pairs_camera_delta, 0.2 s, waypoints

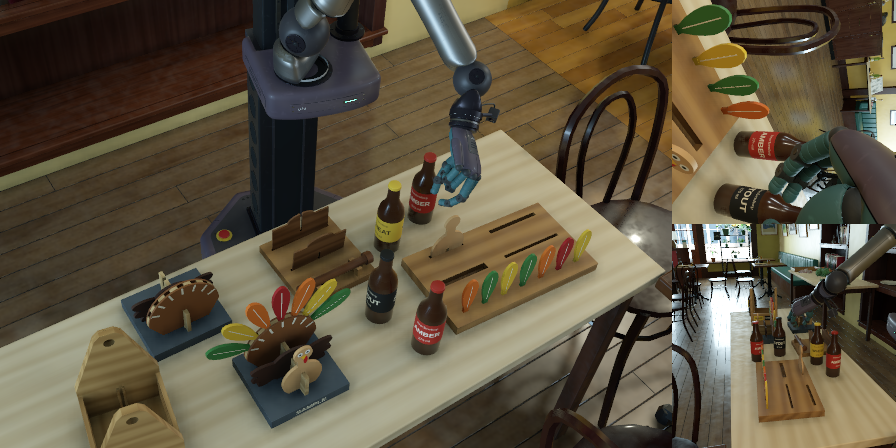R 213 -59 1702, -59 71 37, 48 69 -54, 20, tips 15 29 124, 24 64 125, 7 65 125, -10 40 66, -22 39 59. Base. Camera 1401, 5 -68 -73

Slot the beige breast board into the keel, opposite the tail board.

position x=+39 y=+18 z=+45 rotation rx=-2.5 ry=+0.1 rz=-0.9 grip=+1 thumb thumb_x=+0 thumb_y=+0 thumb_z=+0 index index_x=+0 index_y=+0 index_z=+0 ring ring_x=+0 ring_y=+0 ring_z=+0 little little_x=+0 little_y=+0 little_z=+1 | base forward=+0 left=+0 turn_left=+0.0
